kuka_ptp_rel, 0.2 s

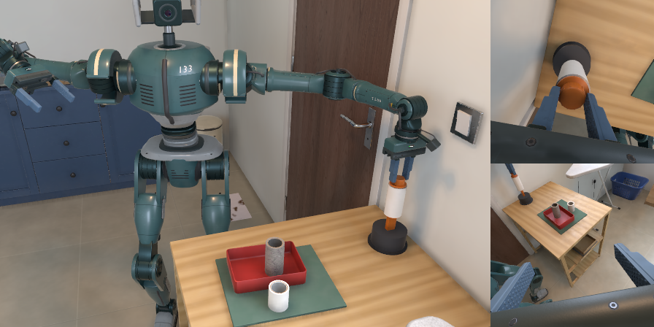R joints 73 103 -48 125 -36 64 -47, 336 -267 457, 35 75 -56, 93 -36 10, 110. L joints 33 87 -27 61 -95 94 -5, 335 695 239, 0 0 -100, 38 -92 0, 34. Torso joints 427. Base. Camera 1453 278 859, -89 -2 -46, -2 100 0

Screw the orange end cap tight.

L: PTP_REL {A1 0.05, A2 -0.03, A3 0.02, A4 -0.04, A5 -0.04, A6 0.03, A7 0.99}
L: GRIP(24.4)
